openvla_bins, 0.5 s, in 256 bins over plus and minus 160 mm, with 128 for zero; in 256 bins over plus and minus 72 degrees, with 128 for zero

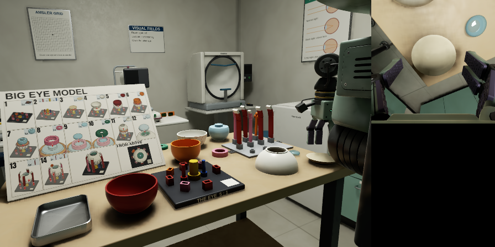R 423 73 714, 4 98 20, 9 -20 97, 102. Base. Camera 282, -4 -98 -20

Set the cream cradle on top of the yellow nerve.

130 150 133 128 128 127 173 128 128 128
